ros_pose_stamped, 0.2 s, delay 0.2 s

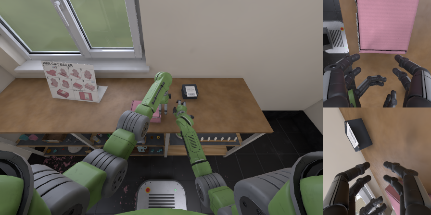R 635 -122 898, 84 1 -55, -51 36 -78, 30, tips 18 -23 146, 18 23 146, -18 23 147, -18 -23 147. L 606 -10 924, 0 0 -100, 100 -3 0, 80, tips 19 48 147, 18 -48 147, -18 -48 147, -18 48 147. Base. Head 0 54. Camera 108 0 1621, 58 0 -81, 0 -100 0
right_pose: {position: {x: 0.6352, y: -0.1218, z: 0.8979}, orientation: {x: -0.501, y: 0.724, z: -0.267, w: 0.393}}
right_gripper: {position: 0.0299}
right_thumb: {thumb_x: 0.0182, thumb_y: -0.0233, thumb_z: 0.1463}
right_index: {index_x: 0.0184, index_y: 0.0226, index_z: 0.1465}
right_middle: {middle_x: -0.0184, middle_y: 0.0229, middle_z: 0.1465}
right_ring: {ring_x: -0.0184, ring_y: -0.0231, ring_z: 0.1468}
left_pose: {position: {x: 0.6058, y: -0.0098, z: 0.9245}, orientation: {x: 0.718, y: 0.696, z: -0.002, w: 0.001}}
left_gripper: {position: 0.0796}
left_thumb: {thumb_x: 0.0185, thumb_y: 0.0479, thumb_z: 0.1467}
left_index: {index_x: 0.0184, index_y: -0.0477, index_z: 0.1465}
left_middle: {middle_x: -0.0184, middle_y: -0.0478, middle_z: 0.1466}
left_ring: {ring_x: -0.0184, ring_y: 0.0475, ring_z: 0.1470}
base: {forward: 0.0000, left: 0.0000, turn_left: 0.000}
head: {pan: 0.001, tilt: 0.949}

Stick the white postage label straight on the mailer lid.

right_pose: {position: {x: 0.6751, y: -0.1855, z: 0.8862}, orientation: {x: -0.530, y: 0.616, z: -0.378, w: 0.443}}
right_gripper: {position: 0.0297}
right_thumb: {thumb_x: 0.0182, thumb_y: -0.0224, thumb_z: 0.1464}
right_index: {index_x: 0.0184, index_y: 0.0228, index_z: 0.1465}
right_middle: {middle_x: -0.0184, middle_y: 0.0224, middle_z: 0.1465}
left_pose: {position: {x: 0.6053, y: -0.0105, z: 0.9248}, orientation: {x: 0.718, y: 0.696, z: -0.002, w: 0.000}}
left_gripper: {position: 0.0795}
left_index: {index_x: 0.0184, index_y: -0.0477, index_z: 0.1464}
left_middle: {middle_x: -0.0184, middle_y: -0.0482, middle_z: 0.1466}
left_ring: {ring_x: -0.0184, ring_y: 0.0481, ring_z: 0.1465}
